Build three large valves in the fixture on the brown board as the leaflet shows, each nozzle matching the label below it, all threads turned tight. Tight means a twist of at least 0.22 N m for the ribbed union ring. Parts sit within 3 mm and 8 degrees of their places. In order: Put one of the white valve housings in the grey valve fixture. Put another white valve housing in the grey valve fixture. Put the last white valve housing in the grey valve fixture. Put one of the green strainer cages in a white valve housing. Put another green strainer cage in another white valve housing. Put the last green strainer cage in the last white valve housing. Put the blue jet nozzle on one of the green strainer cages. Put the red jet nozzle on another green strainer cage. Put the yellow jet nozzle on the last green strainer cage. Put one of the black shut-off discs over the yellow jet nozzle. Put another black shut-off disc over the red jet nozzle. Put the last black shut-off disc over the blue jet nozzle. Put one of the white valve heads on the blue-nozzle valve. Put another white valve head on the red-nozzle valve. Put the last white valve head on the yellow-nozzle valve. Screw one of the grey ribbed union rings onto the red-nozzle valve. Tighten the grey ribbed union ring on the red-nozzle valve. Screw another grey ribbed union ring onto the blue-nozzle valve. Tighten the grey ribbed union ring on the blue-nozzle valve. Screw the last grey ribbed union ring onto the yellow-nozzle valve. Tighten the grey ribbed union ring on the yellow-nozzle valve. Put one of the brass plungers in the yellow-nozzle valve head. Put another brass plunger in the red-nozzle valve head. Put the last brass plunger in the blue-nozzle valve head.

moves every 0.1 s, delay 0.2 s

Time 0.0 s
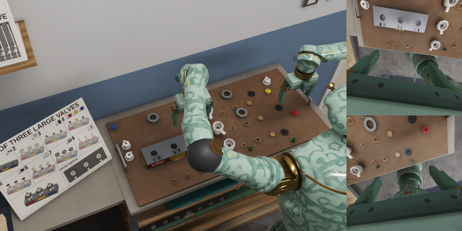C551 R623777498501600500595499530110e694722506 L519764460501600500595499531110e523709387

hold
R500502500 L500502500e503499501
R500509500e499509503 L500509501e508499503
R500518501e499517506 L500518501e510505504
R500524502499500500500e499523508 L500524501499500500500e507512503
R500528501e499526510 L500528501e502519503
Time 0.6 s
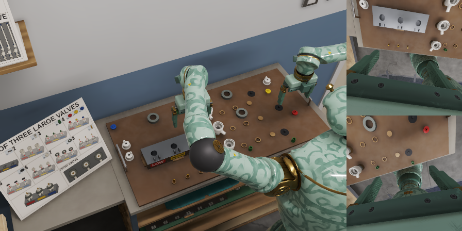C551 R623780498501600500595499530110e694724507 L518767460501600500595499531110e524708388

R500525500e498524509 L500525500e499522501
R500520499e498521508 L500520499e497524499
R501519498e498520508 L500519498e497525498
R501520499e498521508 L500520498e496526498
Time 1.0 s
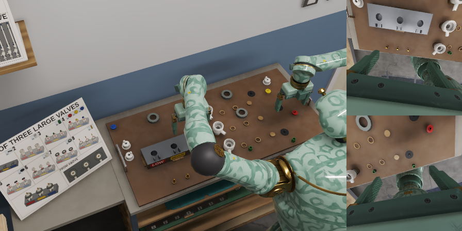C551 R622792499501600499595500530110e693734511 L518778460501600499595499530110e525716389

R501516499e498519507 L501516499e497526497
R501509498501500500500e499514505 L501509498501500500500e499521497
Le501510497
R501499498 L501498498
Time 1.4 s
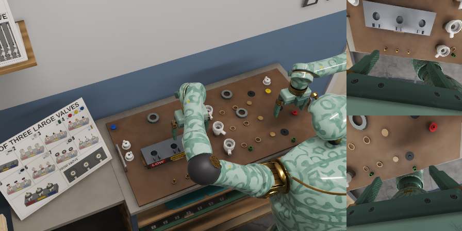C551 R623799498501600499595500530110e693743514 L518786460501600500595499530110e524727388

hold
hold
L500501500
B501501503
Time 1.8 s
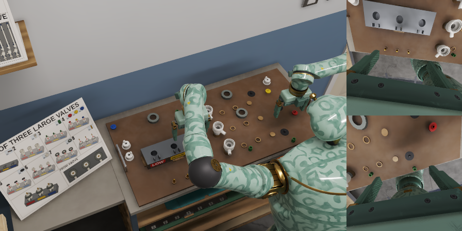C551 R623799498501600500595499530110e693745514 L519786460501600501595499530110e524730387

B505504514
B510507527
B512509533
B510508528
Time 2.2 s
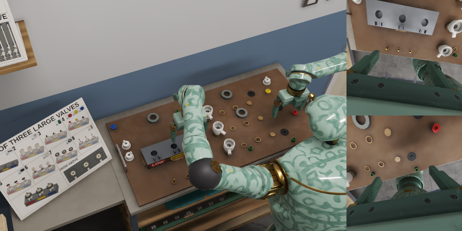C551 R621799498500600500595500532110e690745516 L517786458500600500595499532110e523730385

R501499499 B506504514
hold
hold
hold
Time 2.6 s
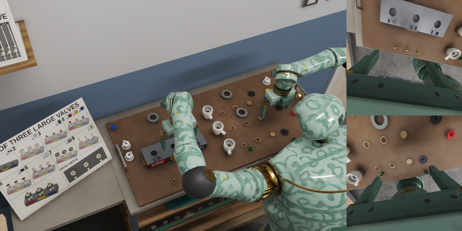C551 R608799499501600500592499539110e676745522 L508786451501600501592499539110e521730379

hold
R507496505500501500500
R516493511500503500500
R526496519500504500500
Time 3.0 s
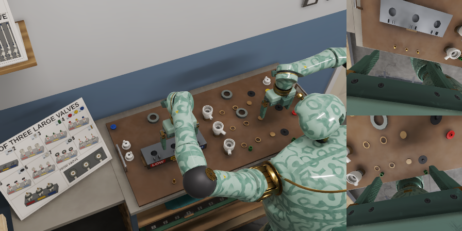C551 R608799499501600500592499539110e676745522 L508786451501600500592499539110e520730379

R533501525500505500500
R538506528500506500500
R538510528501507500500
R535513526501506500500
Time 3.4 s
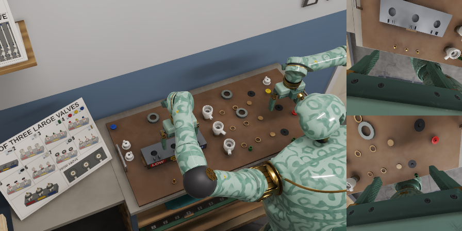C551 R621798508500600500595500532110e689745523 L508786451501600501592499539110e520730379

R529514521500505500500
R519513515500504499500
R511511509501503499500
R505506503
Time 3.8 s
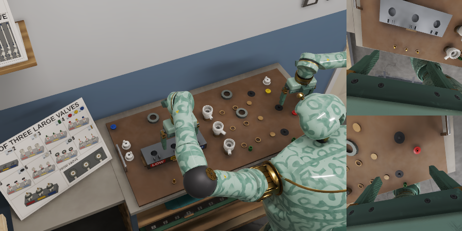C551 R635804518500600499597501524110e706751522 L508786451501600501592499539110e520730379

hold
R501499500500500500500
R500499500
hold
L500499499
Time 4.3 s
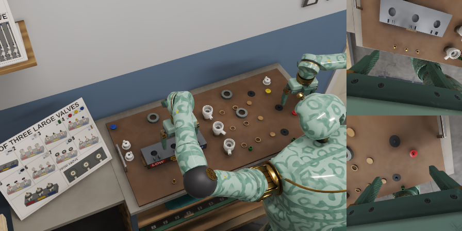C551 R637806520500600500597500522110e709753522 L508786451501600500592499539110e520730379

L499497498502500500500
L497495497504500499500
L495494496505500499500
L494493495506500499500e494515486
L493492495508501498500e492521483
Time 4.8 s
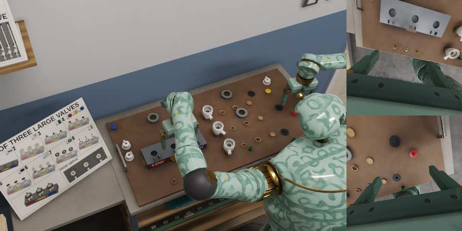C551 R637806520500600500597500522110e709753522 L508785451501600503592497539110e520731377

L492491494510501497500e493523482
L492491495511502497500e492526483
L492491496511503498500e490530485
L492491497512504498500e488534488
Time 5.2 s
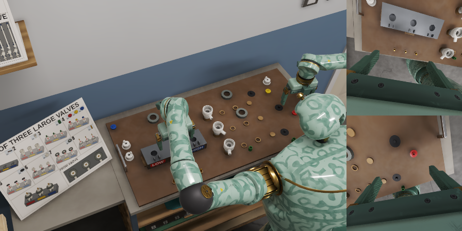C551 R636806520500600500597500522110e709753522 L504782449505599515592490537110e518739370

L493490499513506498500e487536491
L495490503514507498500e485537497
L497490507514508499500e484538503
L499491512513509499500e482536513
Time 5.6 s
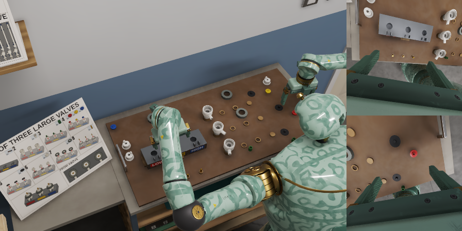C551 R636806520500600500597500522110e709753522 L501778448509595531593481530110e513754364

L502493518511510498500e480534522
L507497526508509496500e478532531
L515501535505508494500
Re500500499 L526505545500507492500e479519553
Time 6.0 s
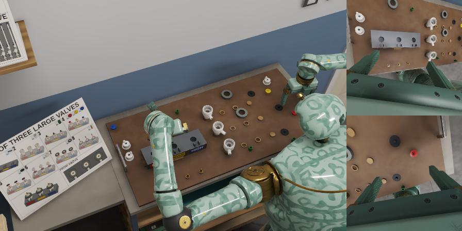C551 R636806520500600500597500522110e709753522 L501774453518585549596474511110e505770369

L536508550494505492500e482509562
L544509551489503494500e489497565
L548511546485501497500e495491563
L551513540483498500500e501485560
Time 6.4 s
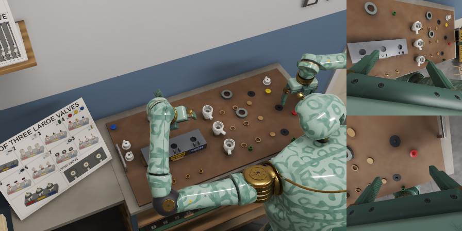C551 R636806520500600500597500522110e709753522 L512776472532583546593463501110e496778392

L549515533483495504500e507480556
L546516526483494507500e511479549
L541518518484492509500e514478543
L534518514487491510500e516478537
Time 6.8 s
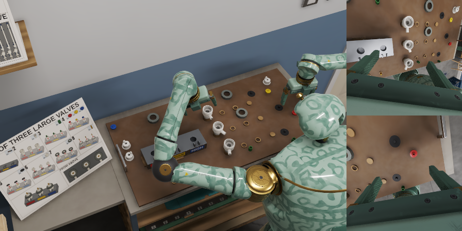C551 R636807520500600500597500522110e708753522 L533781490530592525593466512110e497771419

L527516510489491510500
L521514506491492510500
L516511503494493509500
L511508502496494508500
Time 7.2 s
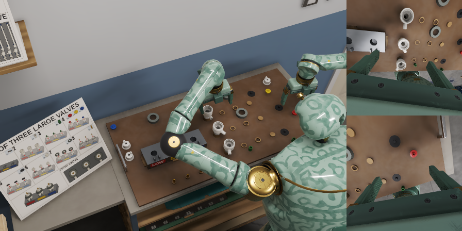C551 R636807520500600500597500522110e708753522 L548789496513599507594485529110e504762436

L507506501497496506500
L504503500
hold
hold
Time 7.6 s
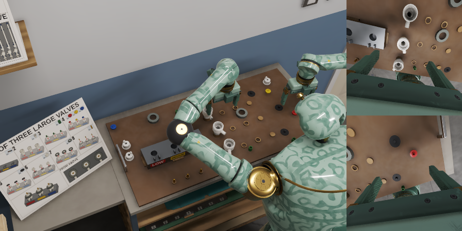C551 R637806520500600500597500522110e708753522 L553793497500600500592500538110e509757442

hold
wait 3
L501499499
hold
hold
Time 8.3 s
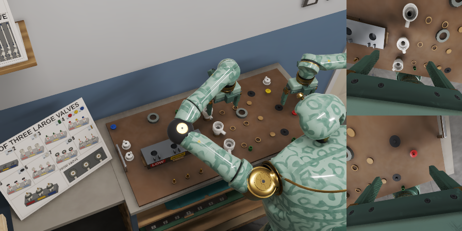C551 R636806520500600500597500522110e709753522 L554793497500600500592500539110e509757443

L500500499500500500460
L500508499500500501460
L500518499500499501460
L499528500500499500486
L499531500
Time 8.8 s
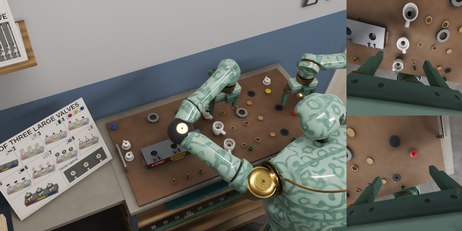C551 R637806520500600500597500522110e709753522 L554795497500600500592500538077e509757443

L500526499
L501517499
L500508499
hold
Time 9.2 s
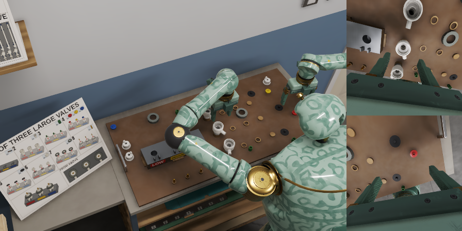C551 R636806520500600500597500522110e709753522 L554807497500600500592500539063e507765443

L500499500
hold
hold
L498503499
L497508500
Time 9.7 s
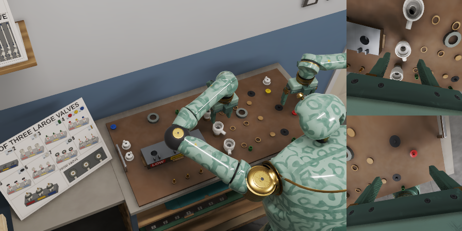C551 R637806520500600500597500522110e709753522 L554809497500600500592500539063e506767443

L498513500
L499516500
L500517500
L500516499
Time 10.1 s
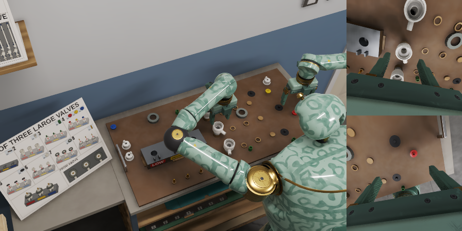C551 R636806520500600500597500522110e709753522 L553813497500600500592500539063e506769443

L500515499
L500512500e499512500
L500509500
L500505499
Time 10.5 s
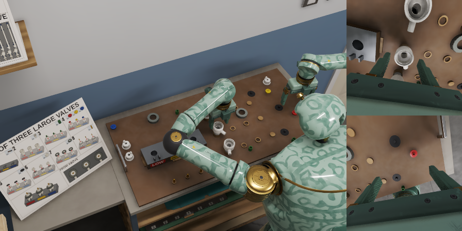C551 R636806520500600500597500522110e709753522 L553820497500600500592500539063e505773443

L501502499
hold
hold
hold
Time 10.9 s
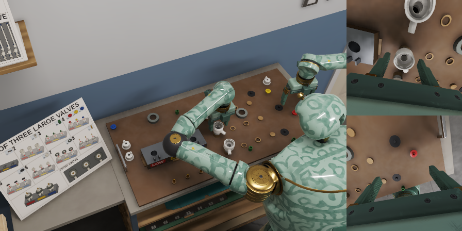C551 R636806520500600500597500522110e709753522 L553823497500600500592500539063e505776443

L500499500501500501460
L500499500501500501460
L500499499500500500460
L500500499500500500490
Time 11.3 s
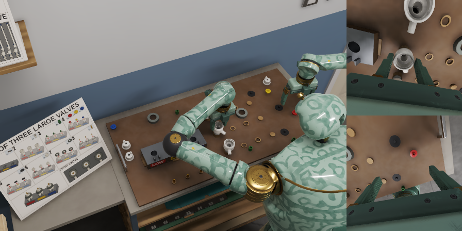C551 R636806520500600500597500522110e709753522 L553823497499600501592500539044e505776443

L500500499500500500490
L500500500500500500490
hold
hold
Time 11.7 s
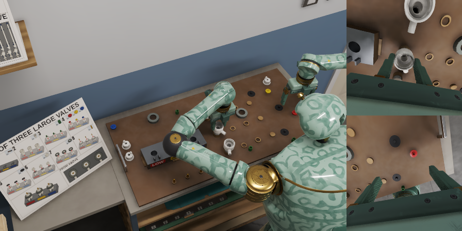C551 R637806520500600500597500522110e709753522 L553823497499600501592500539043e505776443

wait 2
L500490499
L500479499
L495468497500503500500
L489462493500507500500
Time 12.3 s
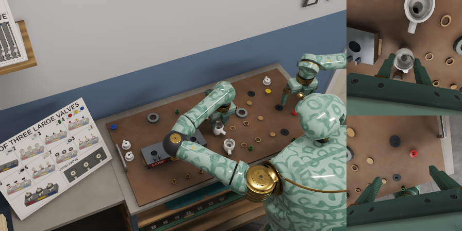C551 R636807520500600500597500522110e709753522 L553821497499600500592500539043e505775443

L476465488500510500500
L465473483499512500500
L458484479499513500500e487503468
L456494479500514500500e487511467
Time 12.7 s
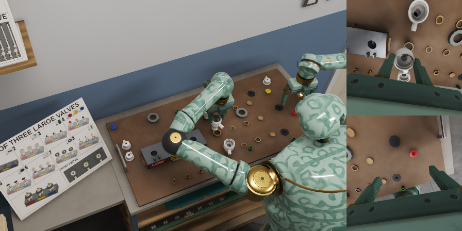C551 R637806520500600500597500522110e709753522 L547807495499600501595500531043e503767438

L462508482500513501500e489517471
L472518486499510501500
L485520492499506501500
L495516497
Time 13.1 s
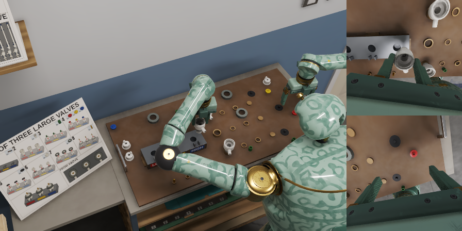C551 R636806520500600500597500522110e709753522 L529804487500600501599500511043e498771424

L499508499
L500502500
hold
hold
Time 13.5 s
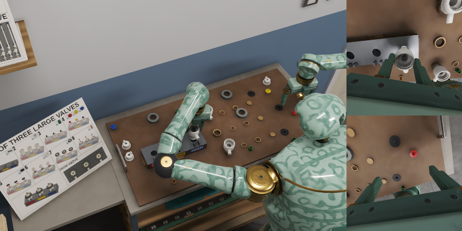C551 R637806520500600500597500522110e709753522 L525811485499600500600500506043e497775421

L501504499
L501508498
L500512498
L500514499
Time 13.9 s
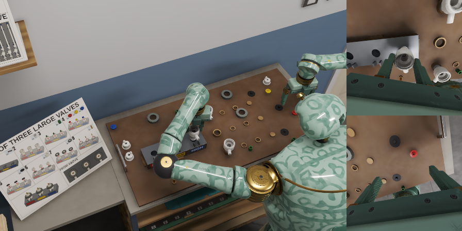C551 R637806520500600500597500522110e709753522 L526812485500600500600500506043e497776421

L500516500
L500515500
L500510499
L500505499
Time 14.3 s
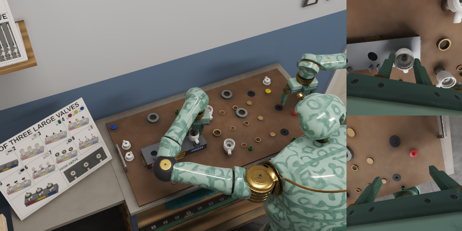C551 R636806520500600500597500522110e709753522 L525819485500600500600500506043e496779420

hold
hold
L500500500500500500510
hold
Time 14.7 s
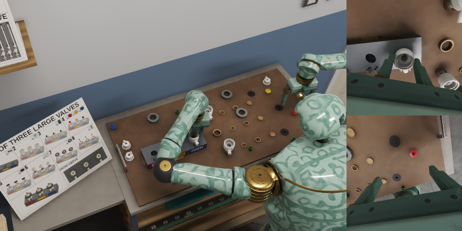C551 R637806520500600500597500522110e709753522 L525821485500600500600500506043e496781419

hold
hold
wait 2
L500490499
L502480499
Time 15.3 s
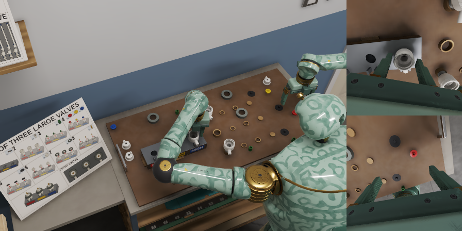C551 R636806520500600500597500522110e709753522 L525821485500600500600500506053e496781419

L512475496500498500500
L523477493499494500509
L535486491499491500500
L544497488500489499500
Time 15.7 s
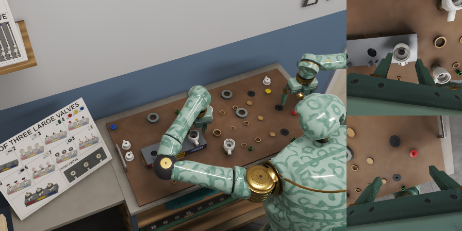C551 R636806520500600500597500522110e709753522 L529813484500600500600500508054e497777420

L548503487500488499500
L548506487500488500500
L544507488500490500500
L537507489500491499500e507498520
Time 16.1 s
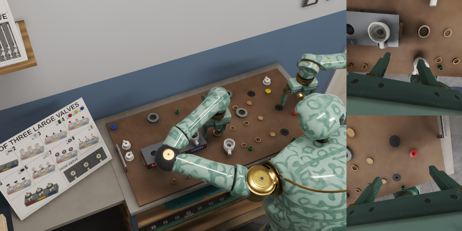C551 R636806520500600500597500522110e708753522 L547812479500600500597500525062e498771425

L527507492500493499500
L518506495500496499500
L510503497500498499500
hold
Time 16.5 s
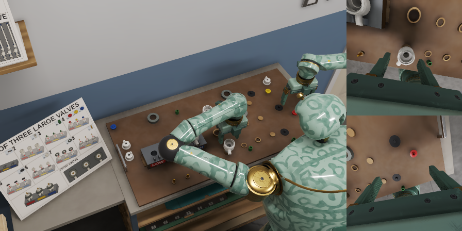C551 R636806520500600500597500522110e708753522 L561815475499600500593501536062e501769434

hold
hold
L499506500
L498512500
L499514500
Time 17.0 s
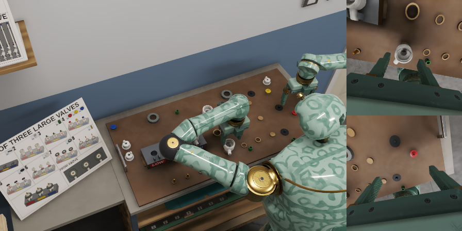C551 R636806520500600500597500522110e709753522 L563816474500600500593500537062e502769435

L500512500
L500509499
L500505499
L500502499
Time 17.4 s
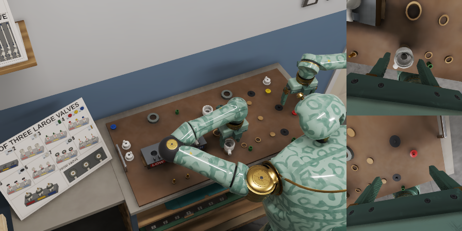C551 R636806520500600500597500522110e709753522 L562821474500600500593500537062e501773435

hold
hold
L500500500500500500460
L500500500500500500460
